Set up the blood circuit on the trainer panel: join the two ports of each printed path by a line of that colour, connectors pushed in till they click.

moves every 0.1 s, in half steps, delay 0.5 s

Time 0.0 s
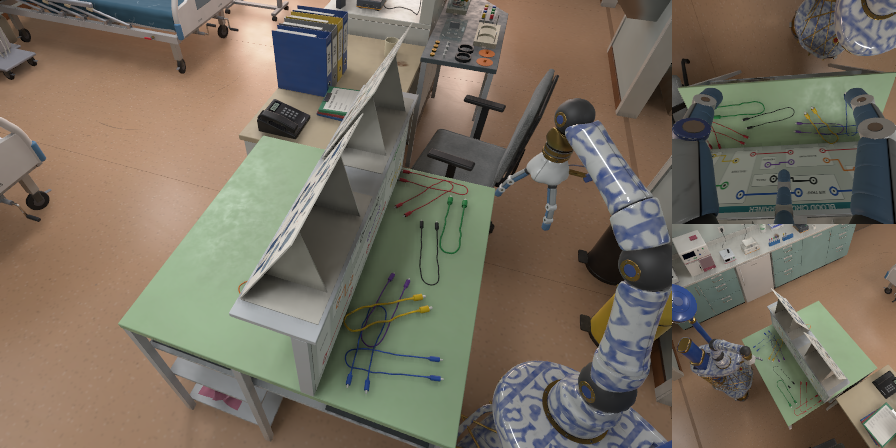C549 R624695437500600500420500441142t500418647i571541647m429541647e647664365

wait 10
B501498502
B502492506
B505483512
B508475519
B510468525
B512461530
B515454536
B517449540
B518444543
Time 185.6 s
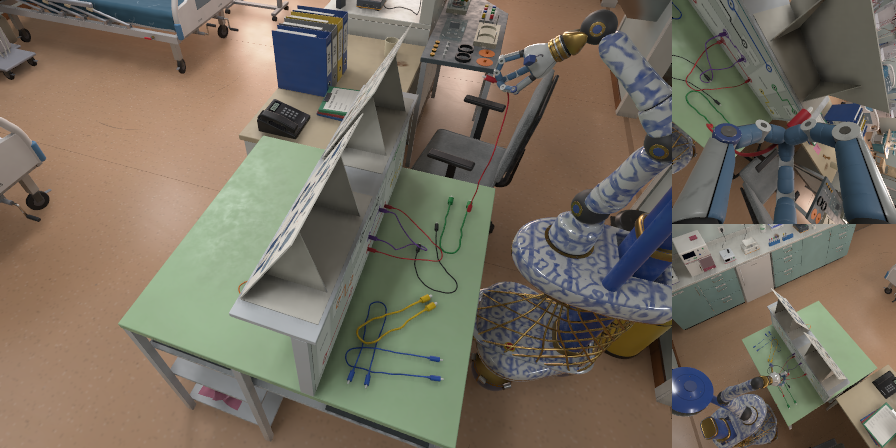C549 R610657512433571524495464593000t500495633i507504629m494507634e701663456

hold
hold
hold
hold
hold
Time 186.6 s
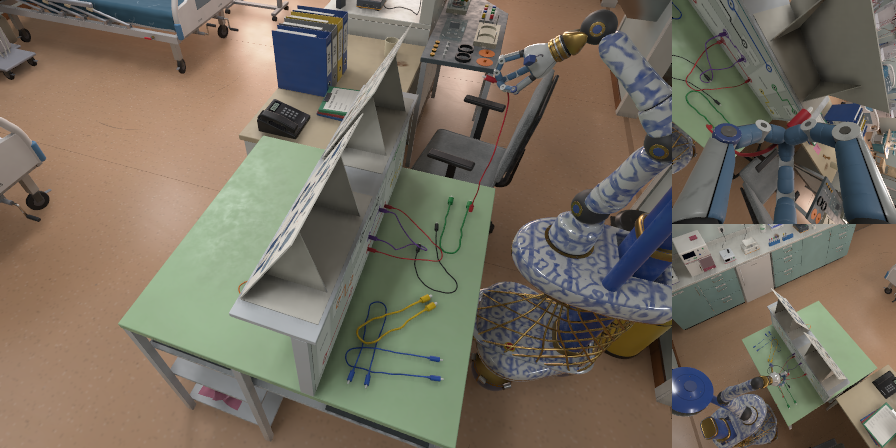C549 R610657512433571524495464593000t500495633i507504629m494507634e701663456

B500508500
B500514500
B500521500
B501528500
Rt500514489i489494491m518486483 B501533500
Rt500510493i494496496m514489489 B500537500
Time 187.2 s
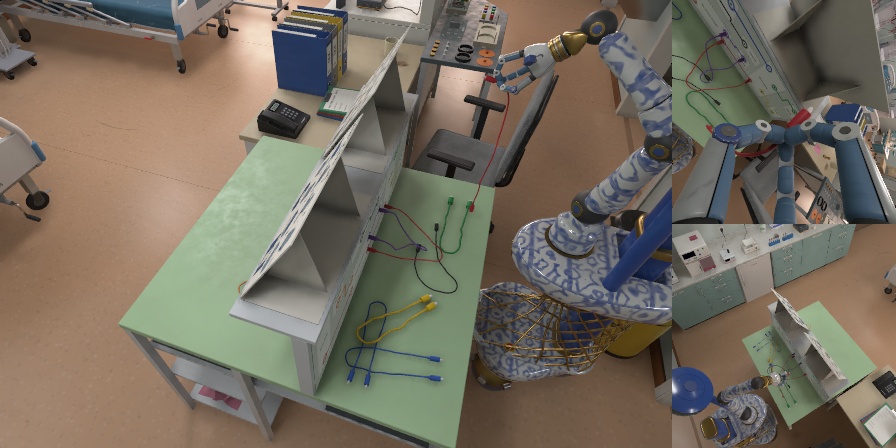C549 R609657510433571523495464593000t500495633i507504629m494507634e701663454

Rt500507495i497498498m511491492 B500541500
B501545501
Rt500508494 B501548501
B501549500
B501549500
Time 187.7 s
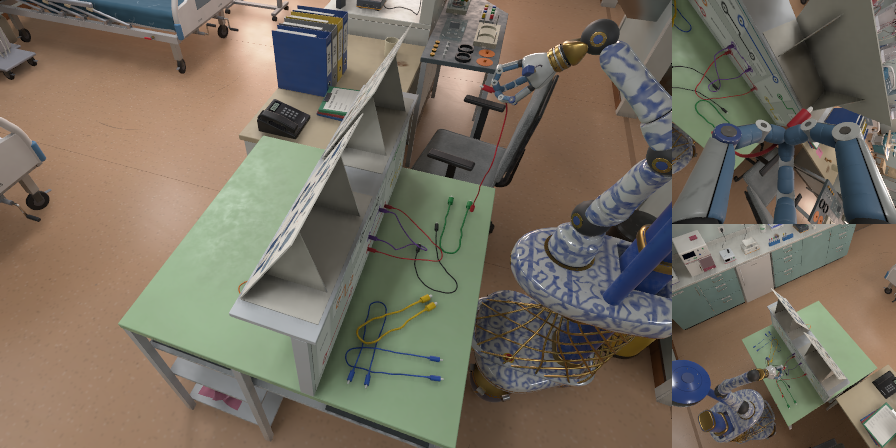C549 R604657495433571523495464593000t500495633i507505630m494507634e695663439

B500549500
B500549500
B501547500
B501544501
B501541501
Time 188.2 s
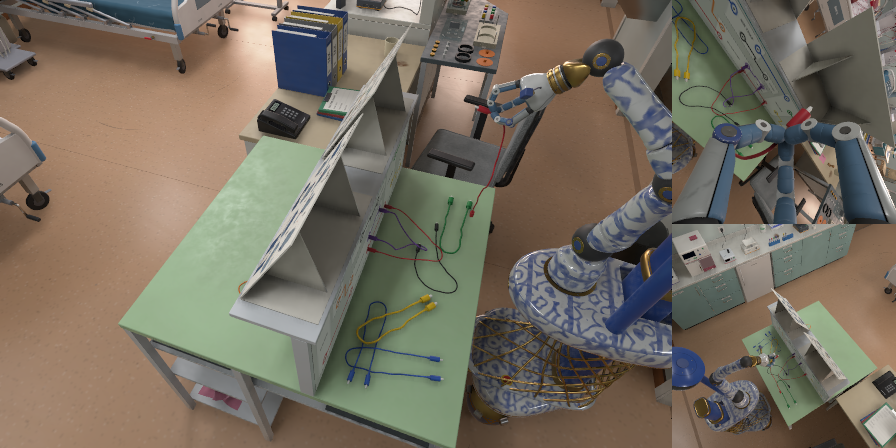C549 R596657473433571523495464593000t500494634i508505630m494507635e689663420

B500536500
B500531500
B500526500
B501520500
B500513500
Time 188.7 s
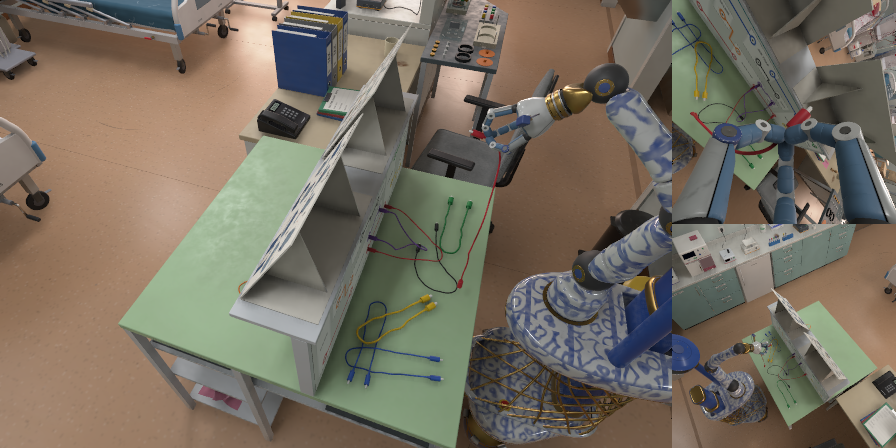C549 R588657448433571523495464593000t500494634i508505630m494507635e680663395

B500506500
hold
hold
hold
hold
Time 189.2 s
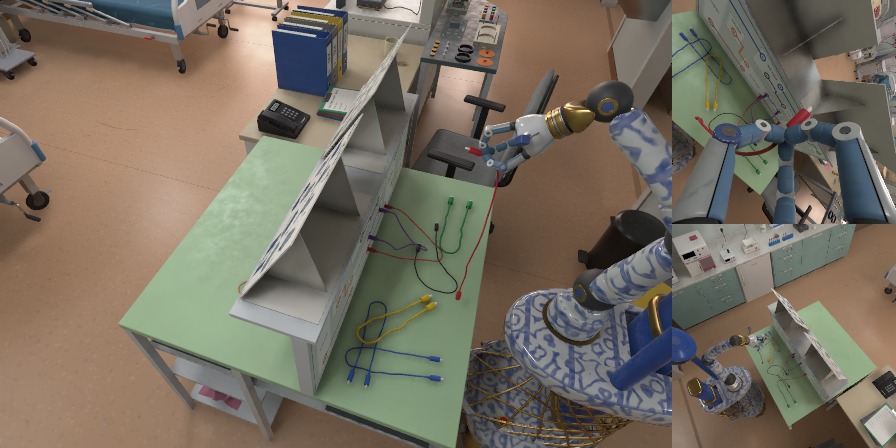C549 R583657434433571523495464593000t500494634i508505630m494507635e675663379

hold
hold
hold
hold
hold
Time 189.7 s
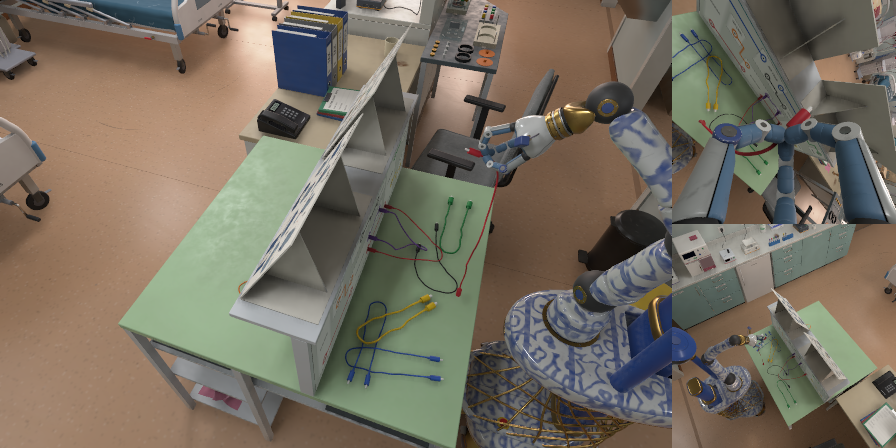C549 R583657433433571523495464593000t500494634i508505630m494507635e674663378

Re511498509
Re519496519
Re522494522
Re522496522
Re521496524
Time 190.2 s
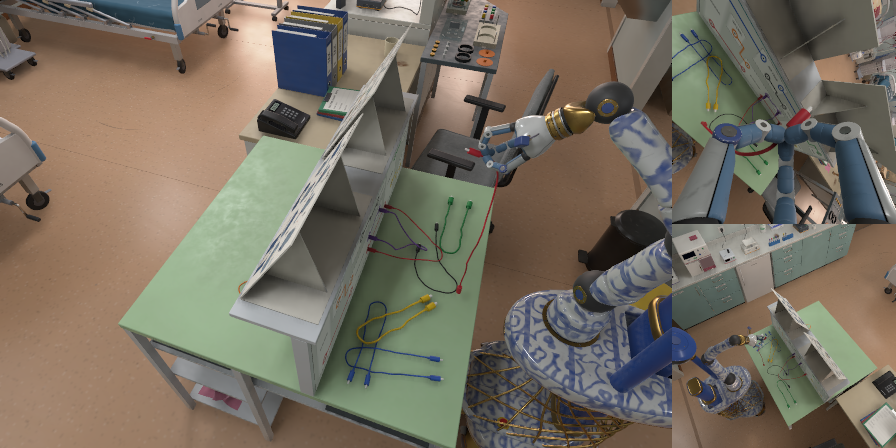C549 R583657433433571523495464593000t500494634i508505630m494507635e674663378

Re519496523
R506500494
R514504485
R523506474499500497500
R527506470
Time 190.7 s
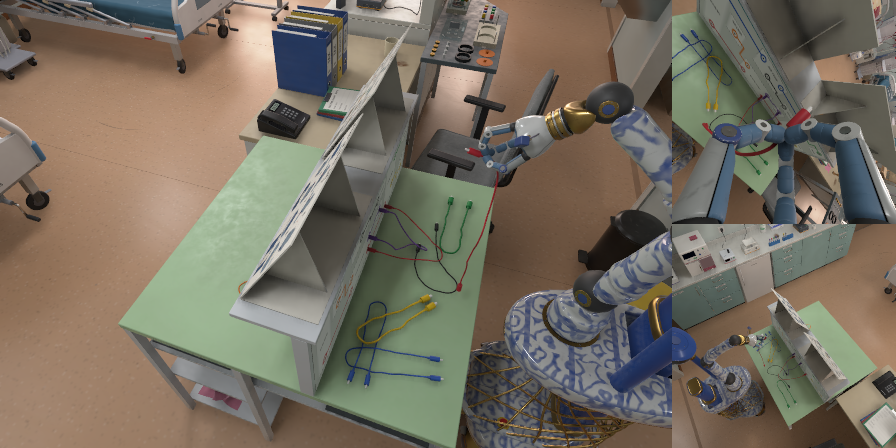C549 R583657433433571523495464593000t500494634i508505630m494507635e679662382

R524510472e525508485
R517512475e528506496
R509510485498500499500e518502501
hold
R500500500
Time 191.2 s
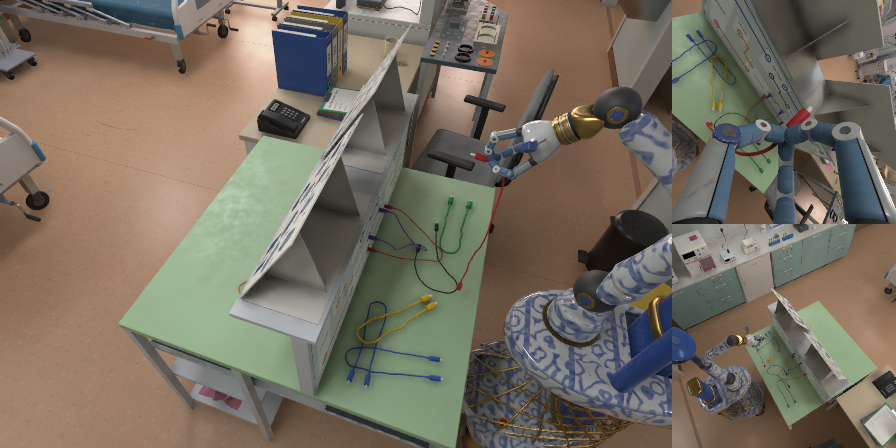C549 R586658429434571523495465593000t500494634i508505630m494507635e683662383

hold
hold
hold
R503514490501500498500e513504498
R505532480499500497500e528508496
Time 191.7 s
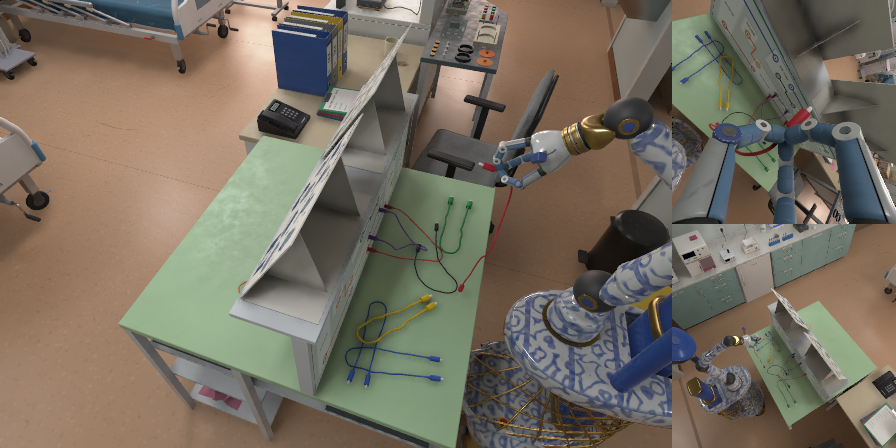C549 R589660425434572523495465594000t500494634i508505630m494507635e689664380

R504550474e532510486
R497564475499500497500
R490572473t500509493i495497496m512490490
R487574471499500497500t500510492i494496495m514489488e526508499
R485574467498500496500t500512491i492495493m515488486
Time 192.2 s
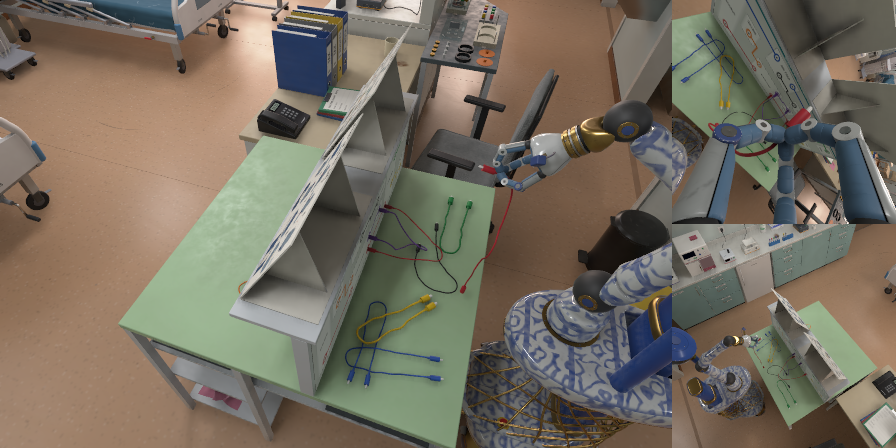C549 R590664423435572523494465594000t500494634i508505630m494507635e692664380

R482572464498500496500t500513490i491494492m517487484
R478570459t500514489i489494491m518486483e508504498
R477568456499500497500t500515487i488493489m520486480e507500509
R478568454498500496500e500498504
R478568452t500515488m520485481e496496507
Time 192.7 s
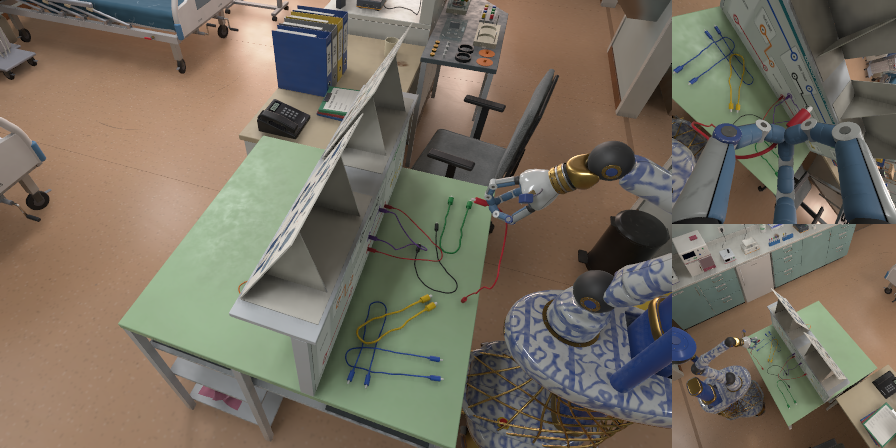C549 R588681416436574523494466594000t500494634i508505630m494507635e698667377

R476568451499500497500e492492514
R477568453498500496500e484492507
R477568453e479492508
R477568453499498497500e473490514
R475568452498498496500e467490508
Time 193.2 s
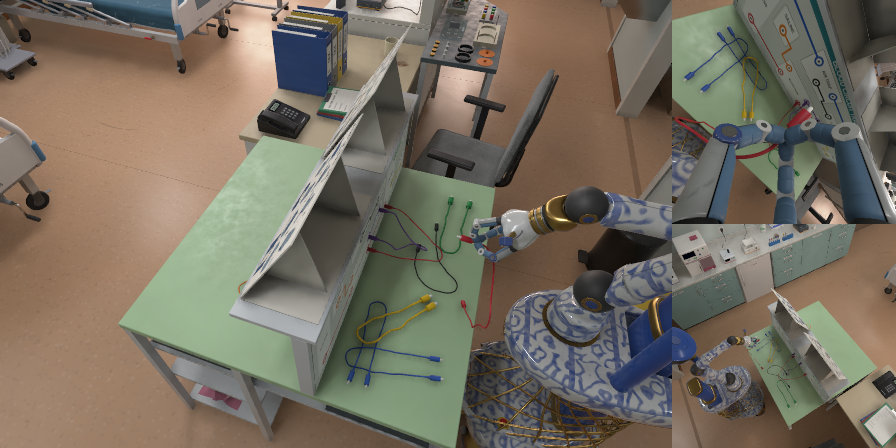C549 R582701404438576522493467594000t500495634i507505630m494507634e700667377

R475568452e461490500
R476570451498500499500
R476570451498500496500
R474570450
R473570451
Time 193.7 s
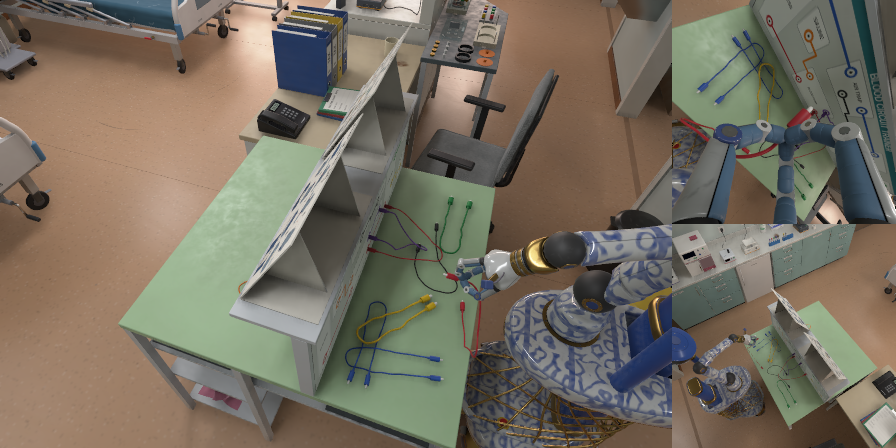C549 R576720390441577522492468594000t500495634i507505630m494507635e695665379

R476570451499498497500
R476570451498498496500
R473570451
R473570451498500496500
R473574451498500496500
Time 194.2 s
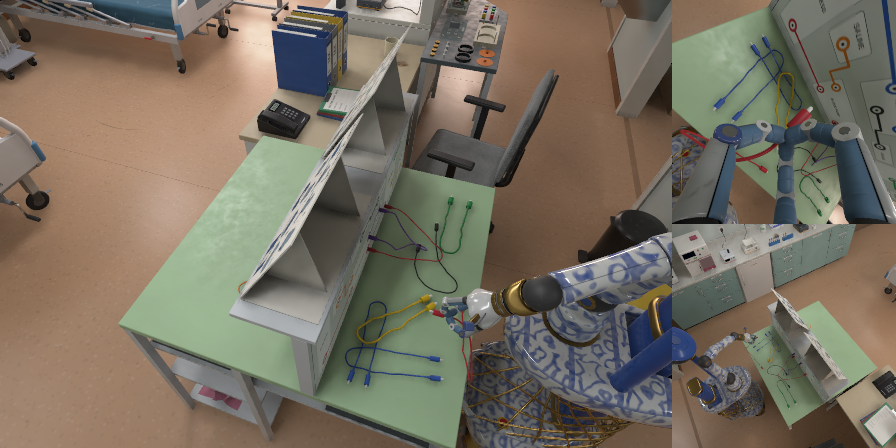C549 R568742375443579521492469595000t500495634i507505630m494507635e679663376

R469574454
R468574460498498496500
R467572466e443540463
R462570475497500498500e442540468
R460566481e442542472
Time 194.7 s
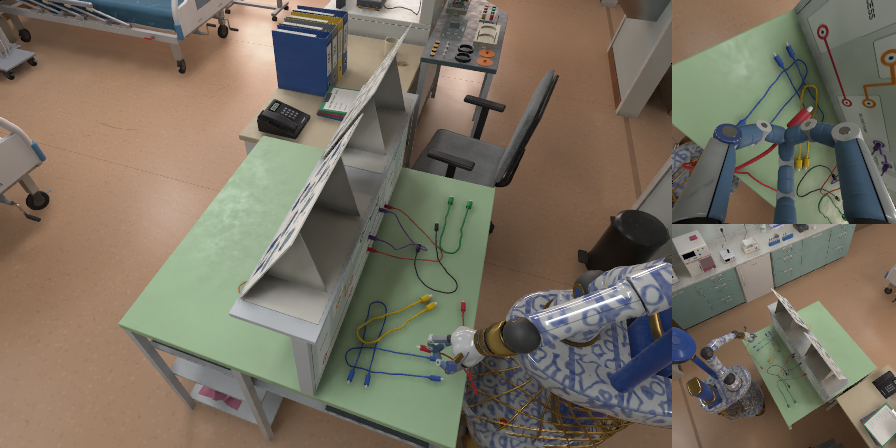C549 R562760362445581520491470595000t500495634i507505630m494507635e668668364

R459562487
R460556492498498499500
R464550495
R465546496
R470542496498500499500
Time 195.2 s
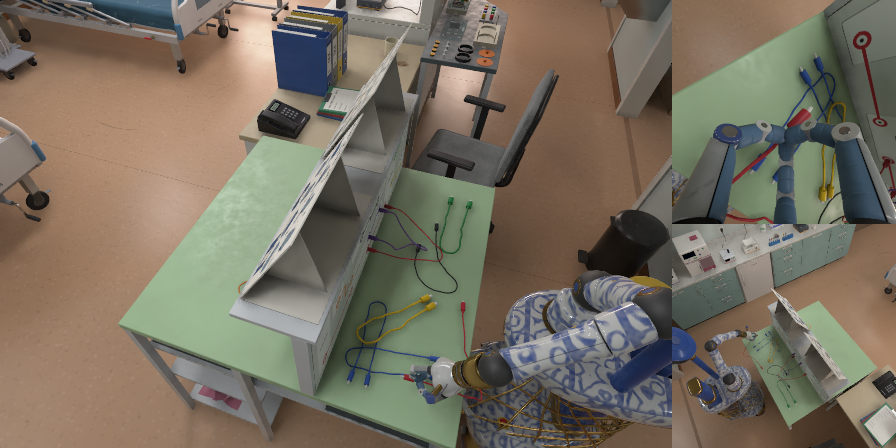C549 R553780352447583519490472595000t500495634i507505630m494507635e653680350

R476534497
R487520499
Rt500512491i492495493m516488486
Rt500508494i496497497m511490491
hold
